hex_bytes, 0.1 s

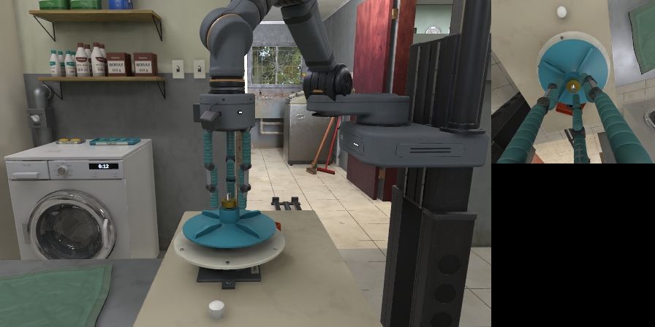R -33 211 626, 0 100 1, -89 0 -45, 45. Camera 350, 0 22 98, 100 1 0

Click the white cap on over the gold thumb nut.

8218137827FF8007BCA59
